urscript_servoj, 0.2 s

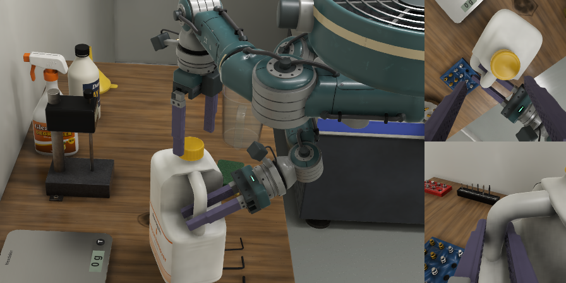R joints 42 8 -109 86 -33 -72 -73, 369 59 1114, 88 29 -37, 30 -95 -2, 24. L joints 85 6 -81 74 83 -97 -148, 370 9 1254, -1 0 -100, -56 -83 0, 80. Torso joints 860. Camera 384 971 1905, -4 -82 -57, -100 1 6
servoj([0.7322, 0.1366, -1.8939, 1.5076, -0.5725, -1.2616, -1.2778]) # right
rq_move(178) # right
servoj([1.4765, 0.1119, -1.4157, 1.2845, 1.4445, -1.6860, -2.5834]) # left
rq_move(0) # left
set_torso([0.860])

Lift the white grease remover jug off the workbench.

servoj([0.7505, 0.1112, -1.9284, 1.5076, -0.5553, -1.2655, -1.2888]) # right
rq_move(255) # right
servoj([1.4774, 0.0860, -1.4181, 1.2712, 1.4336, -1.6753, -2.5751]) # left
